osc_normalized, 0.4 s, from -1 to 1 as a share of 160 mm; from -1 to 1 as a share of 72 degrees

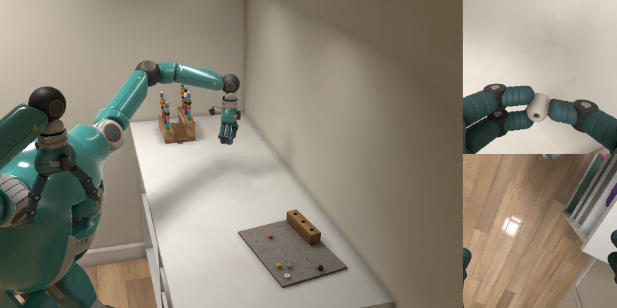R 277 -284 1166, -1 0 -100, 47 88 0, 126, tips 0 -75 146, 12 74 147, -12 74 147. L 368 652 930, 0 -1 -100, 11 99 -1, 10, tips 0 15 129, 12 -13 131, -12 -12 130. Base. Camera 932 -1141 1772, -27 86 -43, 95 30 0

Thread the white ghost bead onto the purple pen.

[0.000, 0.000, 0.000, 0.000, 0.000, 0.000, -1.00, 0.000, 0.000, 0.000, 0.000, 0.000, 0.000, 0.000, 0.000, 0.000, 0.000, 0.000, 0.000, 0.000, 0.000, 0.000, 1.00, 0.000, 0.000, 0.000, 0.000, 0.000, 0.000, 0.000, 0.000, 0.000, -0.300, 0.369, 0.001]
